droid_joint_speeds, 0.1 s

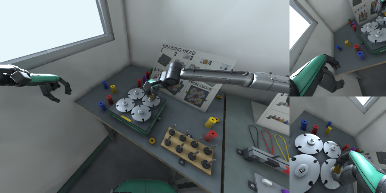R joints 100 39 -100 106 64 -52 44, 533 -28 89, -1 0 -100, 84 54 -1, 19, tips 16 30 124, 23 64 124, 5 64 124, -10 40 63, -21 39 57. L joints 67 97 -57 116 90 -53 6, 466 388 157, 0 0 -100, -97 26 0, 38, tips 15 -20 124, 24 -73 125, 6 -73 126, -10 -40 66, -21 -39 60. Torso joints 217. Base. Head 1 36. Camera 155 1 469, 71 1 -71, 2 -100 0

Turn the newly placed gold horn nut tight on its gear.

[-0.01, -0.03, 0.01, 0.08, -0.25, -0.20, 0.50, 0.96, 0.000, 0.000, 0.000, 0.000, 0.000, 0.000, 0.000, 0.000, 0.000, 0.000, 0.000, 0.000, 0.000, 0.000, 0.000, 0.00, 0.01, 0.00, 0.01, 0.00, 0.00, 0.01, 0.60, 0.000, 0.000, 0.000, 0.000, 0.000, 0.000, 0.000, 0.000, 0.000, 0.000, 0.000, 0.000, 0.000, 0.000, 0.000, 0.000, 0.000, 0.000, 0.00, 0.00, 0.00]
